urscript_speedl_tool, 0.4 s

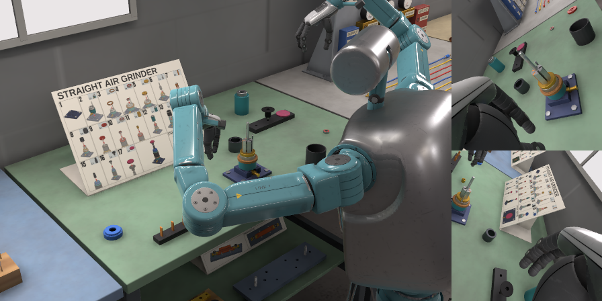R 274 569 1724, -1 100 0, -98 0 -19, 57, tips 15 11 124, 24 82 125, 6 83 125. L -44 719 1317, 3 100 4, -31 4 -95, 6, tips 15 -32 124, 16 -63 126, 6 -42 73. Base. Camera 861, -1 48 88, 100 1 0

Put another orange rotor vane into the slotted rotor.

speedl(in_tool([0.000, 0.000, 0.001, 0.00, 0.00, 0.00]), a=5) # right
rq_move(103) # right
set_thumb([0.000, 0.000, 0.000]) # right
set_index([0.000, 0.000, 0.000]) # right
set_middle([0.000, 0.000, 0.000]) # right
speedl(in_tool([-0.030, 0.273, 0.071, -0.05, 0.00, 0.81]), a=5) # left
rq_move(238) # left
set_thumb([0.000, 0.000, 0.000]) # left
set_index([0.000, 0.000, 0.000]) # left
set_middle([0.000, -0.002, 0.003]) # left
set_base([0.000, 0.000, 0.000])
